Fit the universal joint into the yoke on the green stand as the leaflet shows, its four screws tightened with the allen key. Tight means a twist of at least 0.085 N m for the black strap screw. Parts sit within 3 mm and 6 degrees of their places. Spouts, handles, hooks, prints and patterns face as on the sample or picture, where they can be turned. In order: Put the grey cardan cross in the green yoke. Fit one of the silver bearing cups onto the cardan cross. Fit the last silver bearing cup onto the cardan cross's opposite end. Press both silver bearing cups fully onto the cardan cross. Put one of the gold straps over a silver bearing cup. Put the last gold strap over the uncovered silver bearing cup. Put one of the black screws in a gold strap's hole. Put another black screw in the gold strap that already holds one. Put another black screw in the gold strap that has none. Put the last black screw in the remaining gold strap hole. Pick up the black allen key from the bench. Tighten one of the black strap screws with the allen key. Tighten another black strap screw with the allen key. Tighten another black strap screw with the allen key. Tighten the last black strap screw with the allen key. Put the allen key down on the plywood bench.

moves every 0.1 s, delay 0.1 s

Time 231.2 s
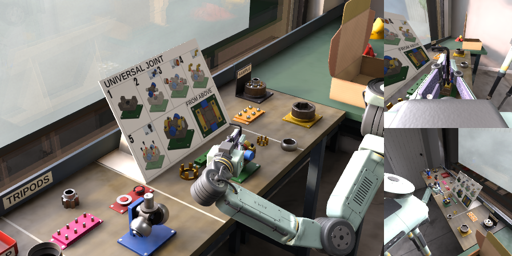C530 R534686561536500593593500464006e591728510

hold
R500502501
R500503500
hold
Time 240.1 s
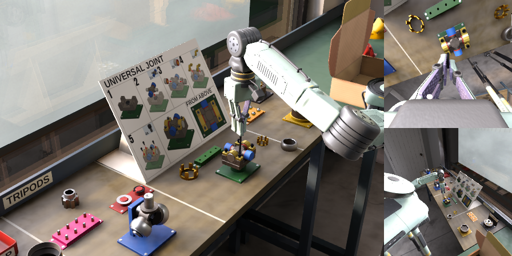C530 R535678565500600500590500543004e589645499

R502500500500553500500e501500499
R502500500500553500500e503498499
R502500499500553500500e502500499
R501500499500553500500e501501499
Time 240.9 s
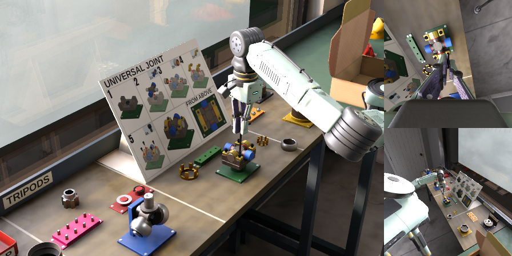C530 R537678565500600500550500413004e590645498

R500500498500554500500e498506499
R499500498500553500500e501500499
R499500499500551500500e499503499
R499500499500544500500
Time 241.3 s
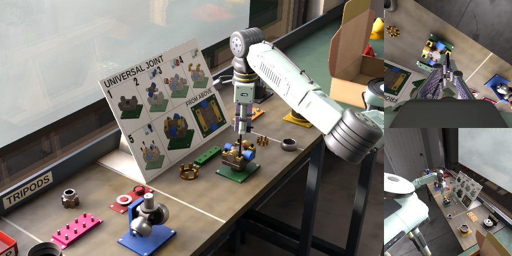C530 R537678564500600500477500403004e590646497

R499500499500532500500e493512500
R499497500501513500500
R500495500501496501500
R500495501500476501500e507487501
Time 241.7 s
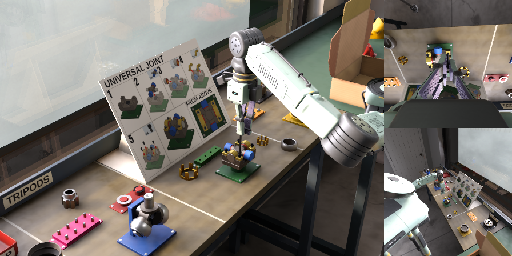C530 R536678564501600500436500423004e589649497

R501498501500462500500e511481501
R501499502500452500500
R500500502500447500500
R500500502500444500500
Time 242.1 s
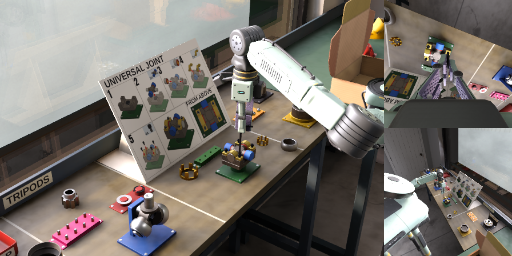C530 R537677564500600500478500403004e592642498

R500500501500444500500
R500500502501443500500e506489502
R499500502501443500500e499500501
R498500501500443500500e498501501
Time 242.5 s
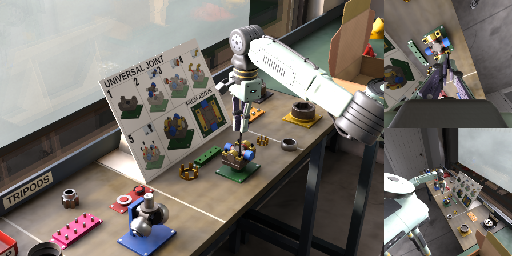C530 R537677565500600500553500415004e595636499

R498500501500444500500e498500501
R498499501500444500500e498500501
R498500501500444500500e500498501
R498500500500443500500e499500501
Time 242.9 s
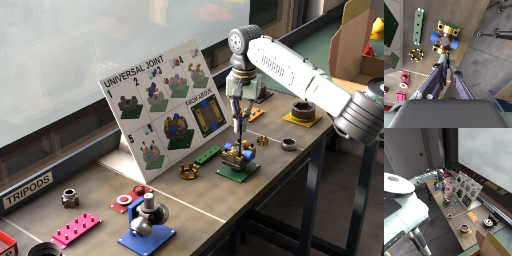C530 R536677565500600500598500478004e594636500

R499500499500444500500e500499501
R498500499500443500500e499500500
R498500499500445500500e499500500
R499500499500444500500e501498500
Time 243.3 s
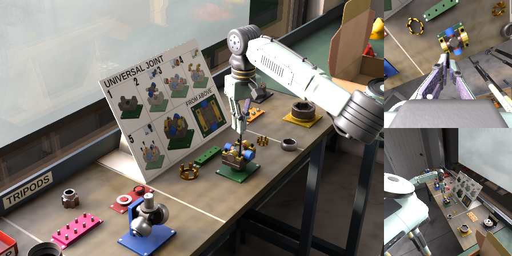C530 R535677565500600500584500555004e594636500

R499500498500443500500e501500500
R499499498500444500500e500502499
R499500498500443500500e499504498
R500500498500443500500e502499499
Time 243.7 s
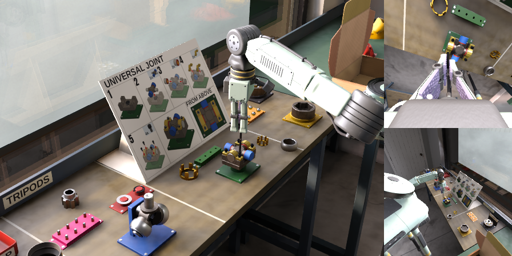C530 R535677565500600500520500598004e594636500

R501500498500443500500e501501499
R501500498500444500500e503499499
R501500498500444500500e502500499
R501500499500445500500e502500499
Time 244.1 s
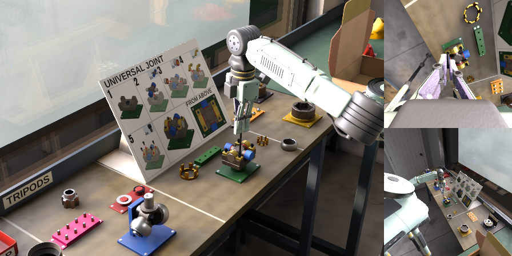C530 R535677564500600500443500582004e595636500

R502500499500445500500e503499499
R502500499500456500500e503499499
R501500500500471500500e497506498
R500500500500485500500
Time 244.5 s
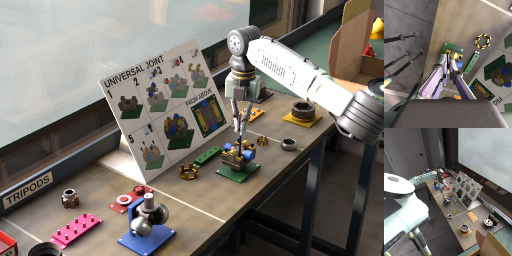C530 R535677563500600500403500525004e596635499

R500500500
R500500500500499500500
hold
R500500500
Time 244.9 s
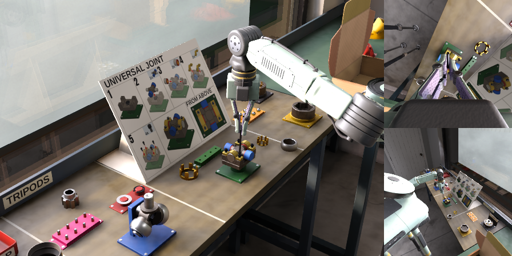C530 R536677563500600500401500511004e595637499

hold
hold
R500503500
R500506500
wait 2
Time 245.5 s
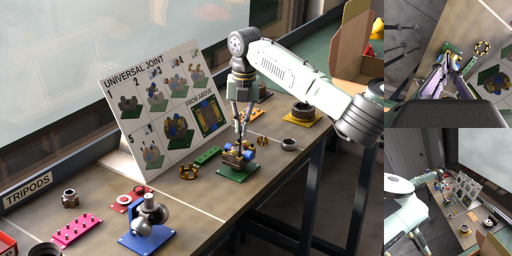C530 R536678563500600500401500511004e595637499

hold
R499500500500517500500
R499500500500536500500
R498500501500549500500
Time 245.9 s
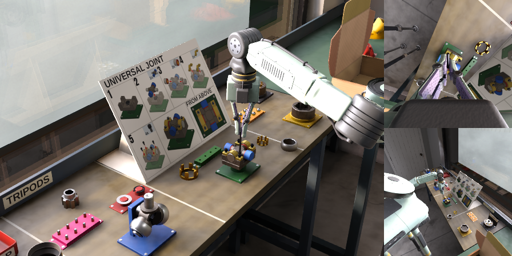C530 R536678563500600500402500519004e594639498

R498500501501554500500e491515499
R498500501501556500500e495507500
R499500502500556500500e500497501
R499500502500556501500e497502501
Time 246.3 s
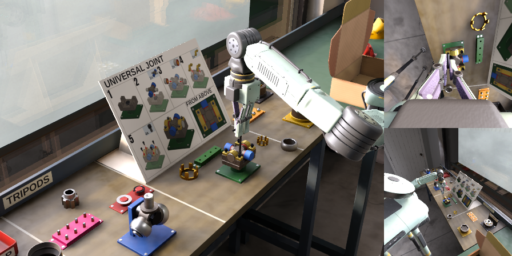C530 R535678564500600500439500579004e590645498

R500501502500557500500e500499501
R500501502500556500500e499501500
R500500502500557500500e500498501
R501500502500556500500e498503500
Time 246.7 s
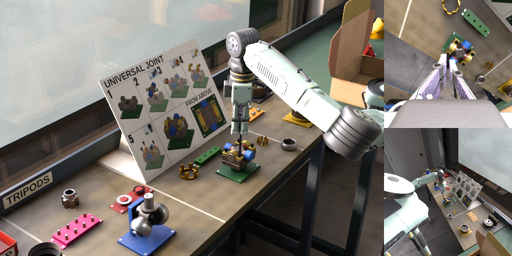C530 R535679564500600500514500599004e590645498

R501500502500557500500e499501500
R502500502500556501500e501498500
R502500501500557500500e501499500
R502500501500555500500e502498500
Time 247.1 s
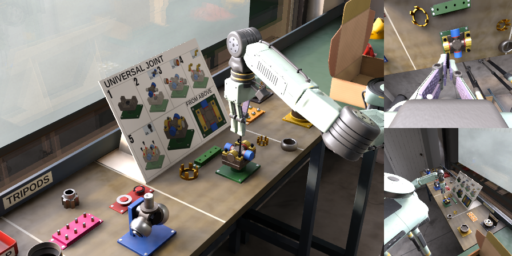C530 R535679565500600500581500559004e589645498

R501500500500557500500e499504499
R502500500500556500500e501500499
R502500500500557500500e501501499
R502500499500556500500e502499499
